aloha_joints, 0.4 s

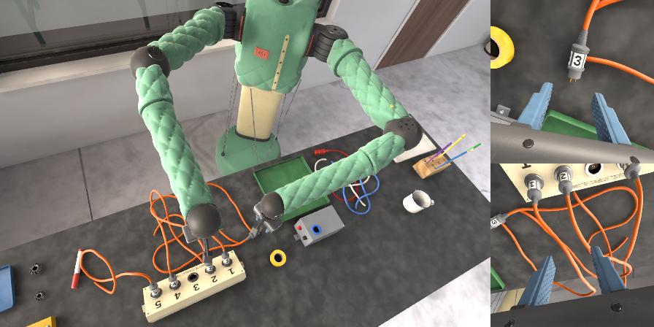R joints 107 16 -117 60 -64 87 3, 986 -98 1105, -11 -7 -99, 58 -82 0, 46. L joints 98 31 -113 90 97 -72 15, 852 111 936, -1 1 -100, -66 -75 1, 50. Torso joints 704. Camera 1223 -15 1986, -51 0 -86, -18 98 11
[1.711, 0.533, -1.964, 1.570, 1.697, -1.258, 0.269, 0.46, 1.869, 0.278, -2.041, 1.043, -1.121, 1.524, 0.044, 0.42, 0.704]

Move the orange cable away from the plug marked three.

[1.690, 0.523, -1.964, 1.556, 1.681, -1.243, 0.270, 0.46, 1.880, 0.296, -2.039, 1.055, -1.120, 1.537, 0.038, 0.42, 0.704]
